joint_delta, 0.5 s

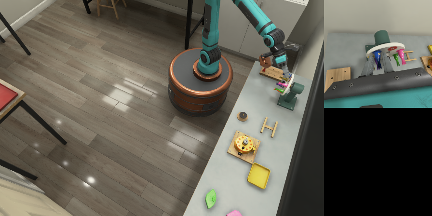R joints 31 -15 121 8 26 137, 580 -302 971, 67 -34 -66, -5 -91 41, 24. Base. Camera 330 -1342 1952, -26 46 -85, 89 45 -3

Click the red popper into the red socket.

R479434521404558398500 B500500500
